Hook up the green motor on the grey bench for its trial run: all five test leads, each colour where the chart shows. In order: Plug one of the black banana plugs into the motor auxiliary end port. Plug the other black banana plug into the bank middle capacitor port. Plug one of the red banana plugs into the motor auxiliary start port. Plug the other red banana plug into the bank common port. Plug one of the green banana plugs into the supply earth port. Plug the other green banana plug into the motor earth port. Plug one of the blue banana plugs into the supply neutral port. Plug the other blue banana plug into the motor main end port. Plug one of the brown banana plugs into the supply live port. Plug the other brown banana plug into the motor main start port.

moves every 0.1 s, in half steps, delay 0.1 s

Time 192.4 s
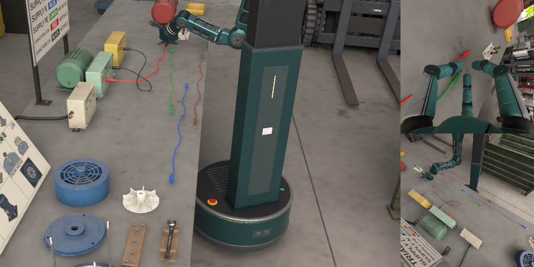C529 R469692821492553584583458535022t500480653i517510652m483510653e552667766

hold
R495502516500506500500t500498500i502501500m498501500
R490508535500512500500
R486512547500516500500i502501500m498501500
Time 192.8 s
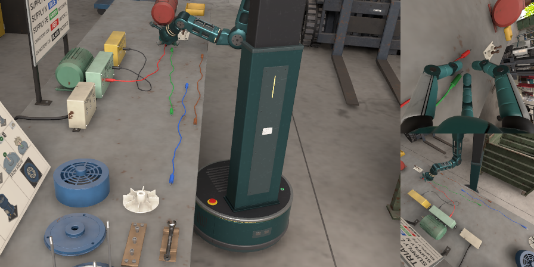C529 R469693824495553585585458532024t500479653i518510652m482510653e549666768

R486514550500518500500
R490518545500514500500
R494524536500508500500
R497524523
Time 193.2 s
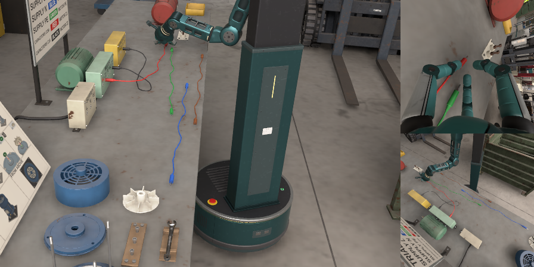C529 R466697833504553585588457523027t500478653i519511652m481511653e543664770

R499520512
R499514504
R499508502t500504500i498499500m503498500
R500508500t500506500i496498500m505497500
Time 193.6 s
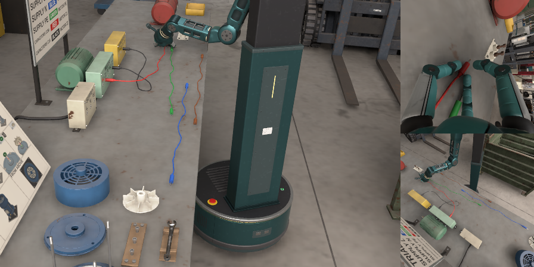C529 R466701837505553585588457521027t500479653i519511652m481511653e541664772

R501508498t500505500
R501508498t500504500i496497500m504498500
R500506500i496497500
Rt500504499i495497498m504497498
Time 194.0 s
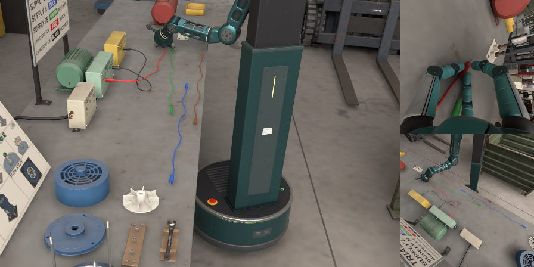C529 R466702837505553585588458521015t500485653i515509653m486508652e541664772

Rt500508496i491495495m510494495
Rt500511494i488493492m514492491
hold
Rt500511494i494496496m514492492
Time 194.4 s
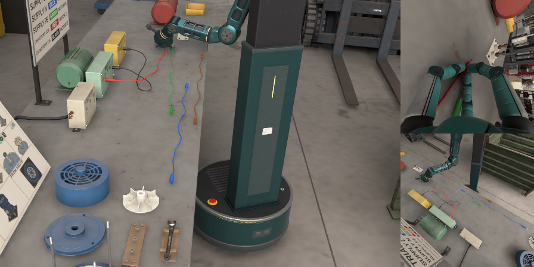C529 R466702837505553585588457522006t500487652i506504648m488507652e541664772

Ri498499499
hold
hold
R497490500
R496474499
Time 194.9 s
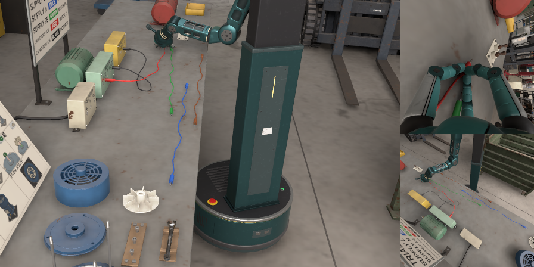C529 R466702837505553585588457522003t500487652i503501646m488507651e541664772

R490456497500494500500t500509496i500500501m512493494
R488448493500486500500t500508497i502501502m510494495
R488444486499476502500
R487446477497470500500t500505498i505503503m506496497
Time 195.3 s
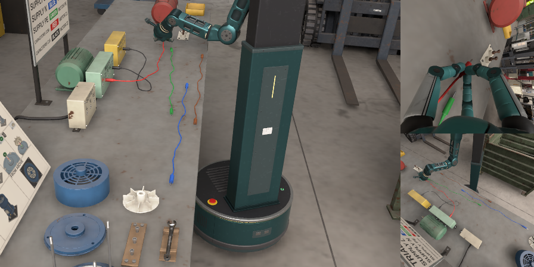C529 R463691835496554584585458531004t500487652i504502647m488507652e542664772

R484452465494468498500i503502502m507496497
R482458455491468498500t500507497i501501501m508495496
R479472445491466498500t500508496i498499498m510494494
R481484440492466497500t500509495i496498497m512493493
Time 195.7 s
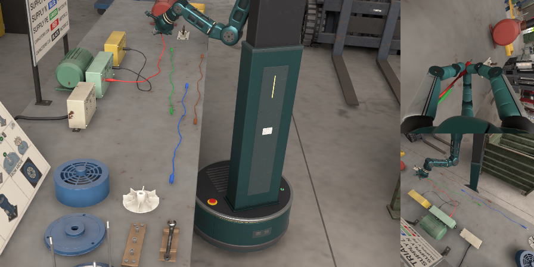C529 R459682827478558579576459551007t500487652i506504649m487507652e544665771

R484492436492466497500t500508496i498499499m510494495
R485498435492466497500t500509496i498499499m511493494
R485502435492466497500t500510495i498499499m513492493
R485502435495466496500t500506497i502501501m509495496
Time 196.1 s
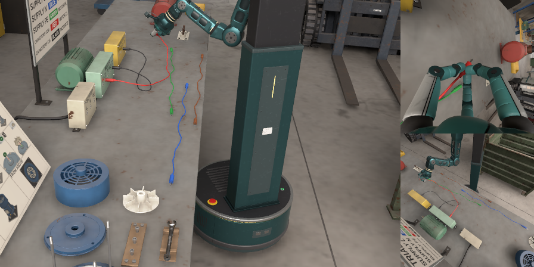C529 R455681812460562567558461571004t500487652i504502647m488507652e546665770

R485504435497466498500t500505498i504502503m507496497
R485506435498466499500i504502502
R487508436500466500500i503502502m506496497
R487508436500466503500
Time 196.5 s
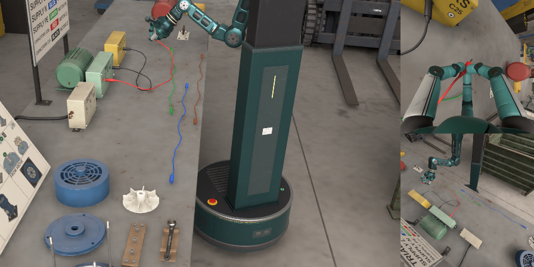C529 R451682795443564552535461585007t500486653i507504649m488507652e548666768

R487510436502464504500
R487510436503464505500
R488512434502466507500
R487512436504466508500
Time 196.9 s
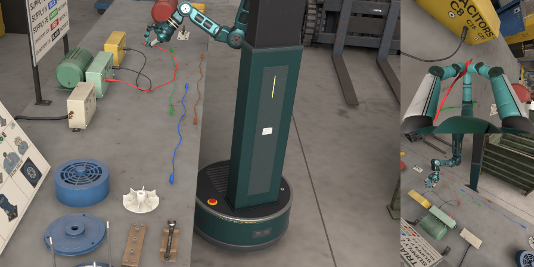C529 R447684781429560536513460591008t500486653i508504650m487507652e551667766

R481512437504466508500
R477514439502466507500
R471514446499466507500
R467514454501468506500
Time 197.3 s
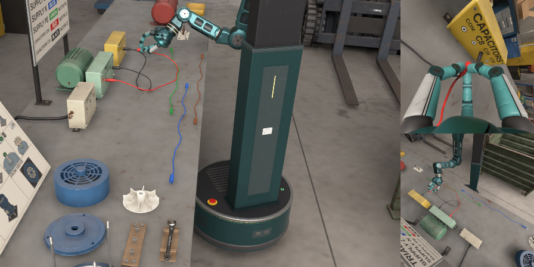C529 R443687768419556520494458591008t500486653i508504650m487507652e552667765

R463514466500472503500t500506497i499500499m507496496
R463514476499476502500
R466510488499484502500
R470508496500492500500t500505498
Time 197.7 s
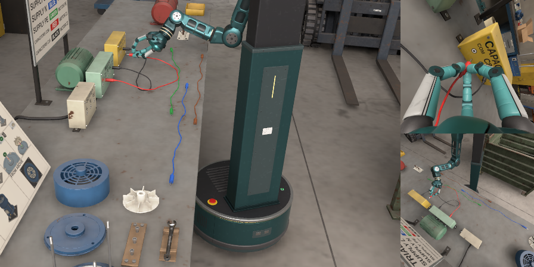C529 R435690761416554504477458588007t500487652i507504649m487507652e545665766

R483506499i501501501
hold
hold
hold
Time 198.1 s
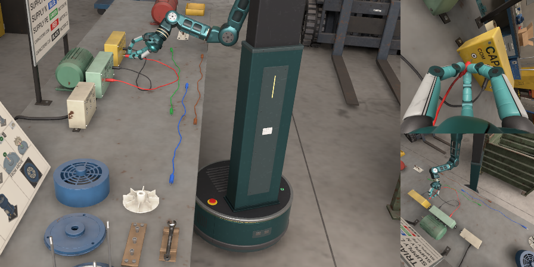C529 R432691760416554502476458587008t500486653i508504649m488507652e541664767

R494500501
R489502501
R487502500498498499500t500506497i499500499
R489500501
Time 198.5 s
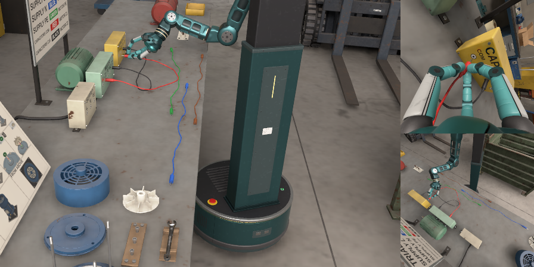C529 R430691760416554502475458587008t500486653i508504649m488507652e539664767

R492500501
R493498499
R493498499
R492500501
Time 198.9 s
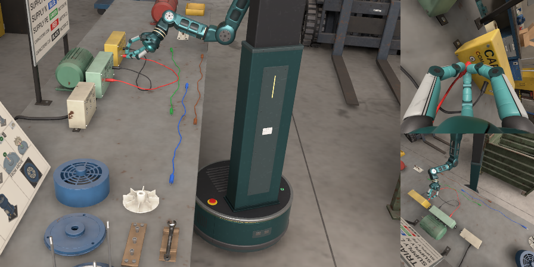C529 R428691761416554501475458587007t500487652i507504648m487507652e537663767

R493500499
R494500501
R494500501
R492500501t500507497i499499500m509495496
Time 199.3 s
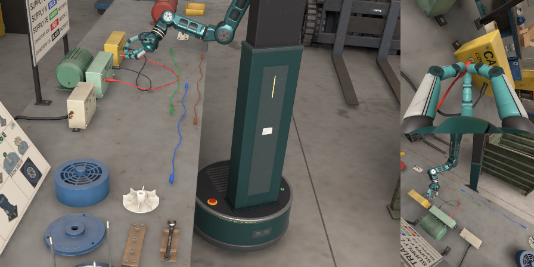C529 R427691761416554501474459587007t500487652i507504648m487507652e536662767

R492500501t500508496i497498499m510494495
R490498500t500510496i496497498m512493494
R489498501t500511495i495497497m513492493
R489500501t500512494i495497496m515491491
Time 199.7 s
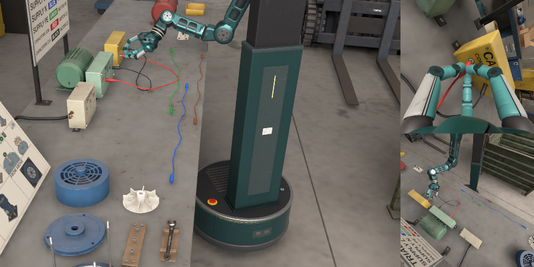C529 R426691761416554501474459587004t500487652i503502647m488507652e535662768

R492500501m516491491
R492498501t500509495i497498498m512493493
Rt500503499i499500500m504498498
Rt500499500i501501501m499500500
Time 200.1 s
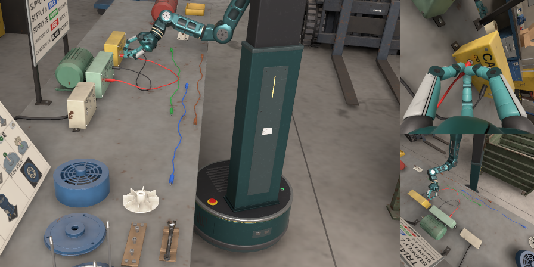C529 R425691761416554501474459587003t500487652i502501646m488507652e534662768

Rt500499500i502501501m499501500
Rt500498500i503502501m499501500
Rt500498500i503502501m498501500
Rt500497500i503502500m497502500
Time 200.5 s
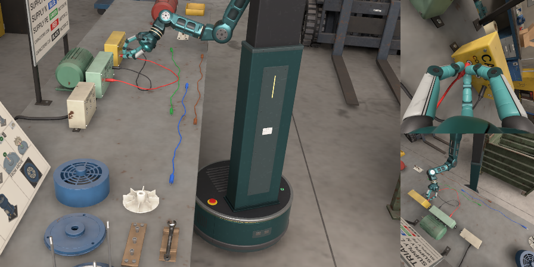C529 R424691761416554501474458587008t500484652i505503647m486508652e533661768

Rt500497500
Ri502501500m499500500
Ri505503503
R500502500502500501500i507504504
R506504499501500511500i507504504
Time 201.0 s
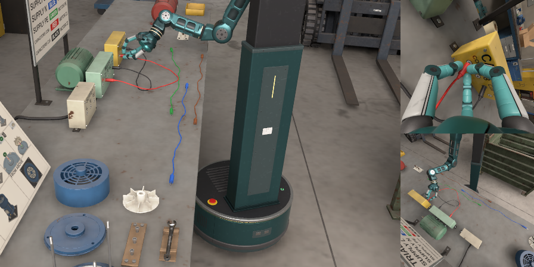C529 R425691761416554501475458587014t500481652i508504647m484509652e533661768

R508508499500502520500i506503503
R510510500500502526500
R507510501501500531500
R504512501501500531500
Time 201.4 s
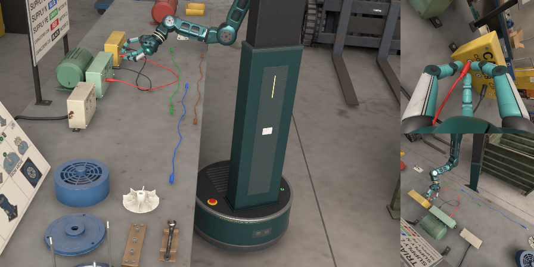C529 R426692761408540502482454587020t500481652i515509652m484509652e542664767

R504512501501502528500
R503508500501502518500
R503502500
hold
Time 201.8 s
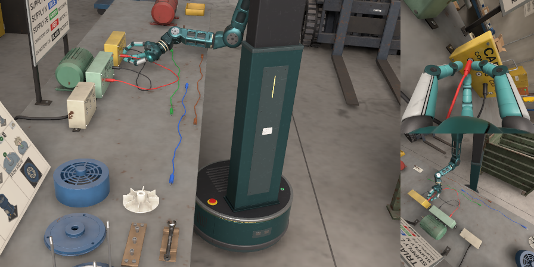C529 R426694761403524503491452587020t500481652i516509652m484509652e546665766

hold
Rt500503500i498499500m502499500
Rt500505500i497498500m504498500
Rt500505500i496498500
Rt500505500i496498500m504498500
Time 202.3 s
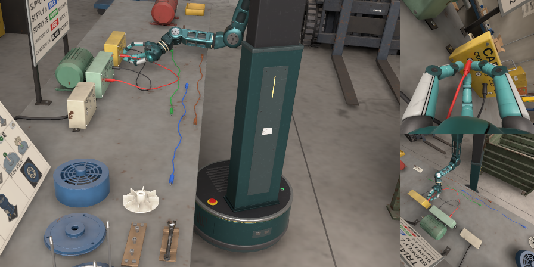C529 R426694761403524503491452587015t500485653i514508652m486508652e546665766

Rt500503500i496498500m504498500
Rt500500499i501500500m504498500
Rt500505497i495497497m505497497
Rt500515493i483490490m515491490
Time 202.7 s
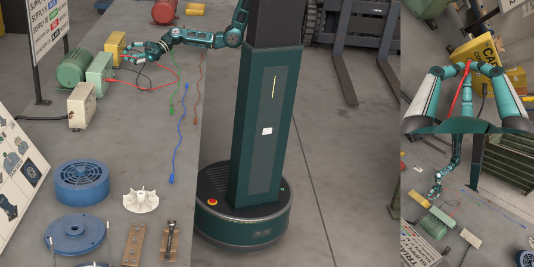C529 R427694761403524503491452587011t500486653i513507653m489506653e546665766

Rt500519490i478487485m520488485
hold
hold
Rm519489487
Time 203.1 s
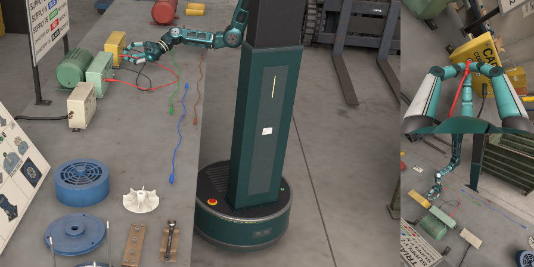C529 R426694761403524503491452587007t500488652i511506652m490506651e546665766

R500500500
hold
R497500500
R494500501
R489498501t500518490i479487486m520488486
R483498502t500521488i476486483m523487483
R479498501t500523486i474484480m525485480
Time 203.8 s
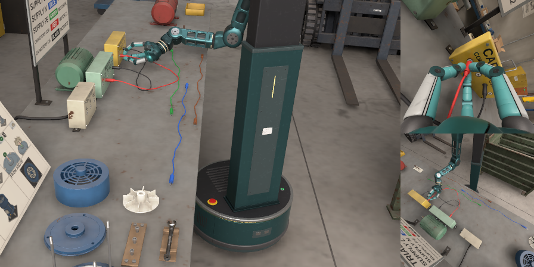C529 R426694761403524503491452587007t500488652i511506651m490506651e545665766

R476500501t500524485i473483479m526485479
R472500503
R469500504i473484480m526485480
R470498502
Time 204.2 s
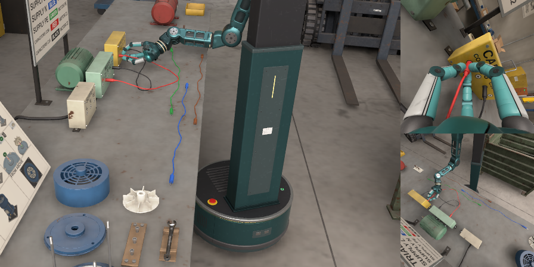C529 R424694761403524503491452587006t500489652i510506651m491505651e543665767

hold
hold
R483500502
R493498502
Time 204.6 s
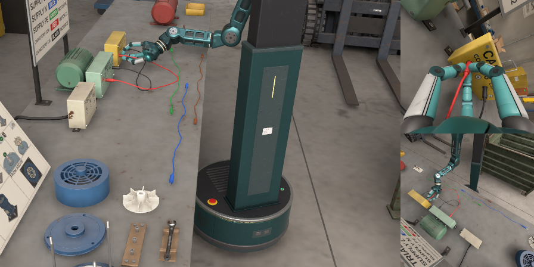C529 R424694761403524503490452587006t500489652i510506651m491505651e542664767

R499500502
R502500501
R502500501
R502500501t500521488i475485482m524486482
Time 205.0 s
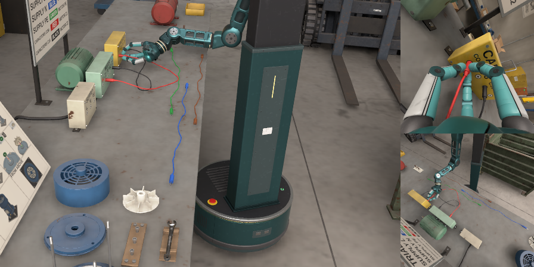C529 R425694761403524503491452587006t500488652i511506651m491505651e544665766

Rt500517491i480488487m519489487
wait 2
R502500501
Rt500509496i489494494m510494494
R499500502t500501500i499500500m501500500
R497500500t500499500i501500500m499500500
Rt500499500i501501500m499501500
R497498500t500498499i501501499m499501499
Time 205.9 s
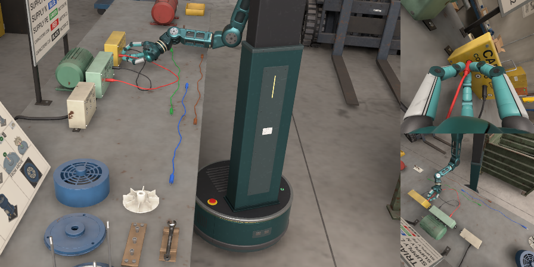C529 R425694761403524503491452587011t500486653i512507652m489506652e544665766

R499492502t500498499i502501499m498501499
R503486500t500493499i506504500m493504500
R507478501t500493500i505503501
R515470497t500496500i502501501m497502501
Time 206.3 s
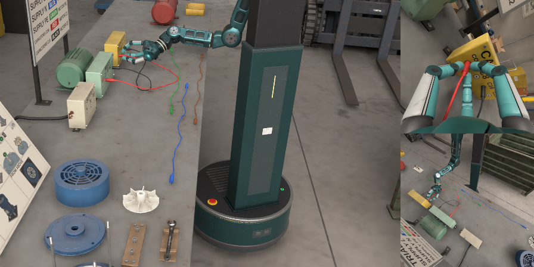C529 R425692761403524503491452587020t500481652i516509651m485509651e545665766

R523464493500498500500t500501500i500500501
R532464485501492498500
R541466471502484497500t500502500
R546474455505476494500
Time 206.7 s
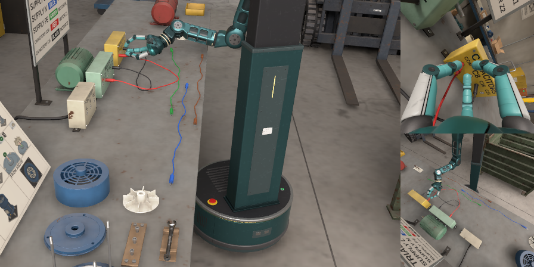C529 R430685759403525501488451587023t500480652i517510652m483510652e549666766

R547486443506470489500
R548494436506468487500
R546498432506466487500
R543502429506466487500
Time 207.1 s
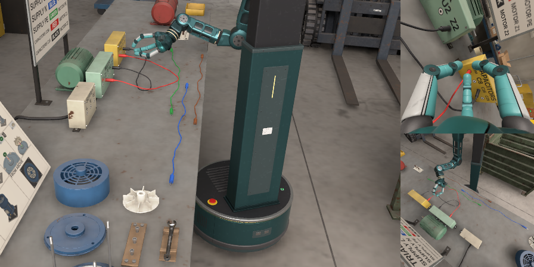C529 R442681745408534480464450579022t500480652i517510653m483510652e553667765

R542502431508466486500
R542502431508466486500
R543502429508466486500
R543502429507466488500
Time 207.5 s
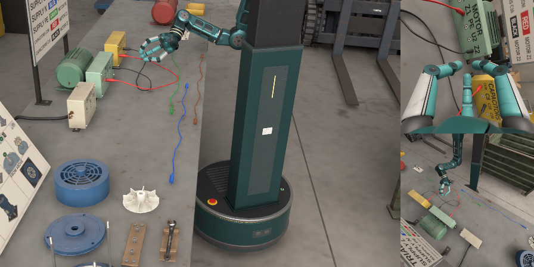C529 R452682729420544460441451564022t500480652i517510653m483510652e550666763

R543500432506466489500
R543502432506466492500
R542502431505466494500
R543502429504466495500
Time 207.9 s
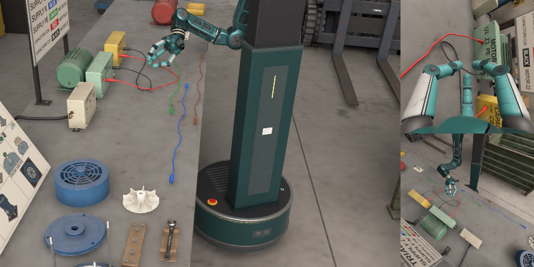C529 R460683715433551446425452546022t500480652i517510653m483510652e548666762

R544502431500466497500
R543504432498468499500
R542502431498468499500
R542502431497466498500
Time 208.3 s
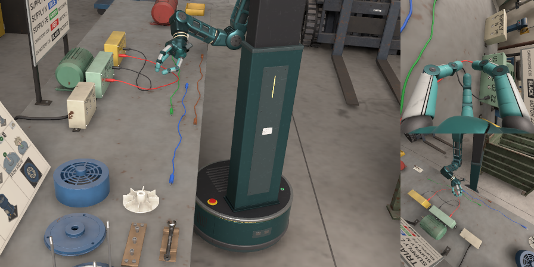C529 R470683699450553432415453526022t500480652i517510653m483510652e545665759

R543504432496466499500
R542506431497468498500
R539510431498468496500
R531516438498470496500
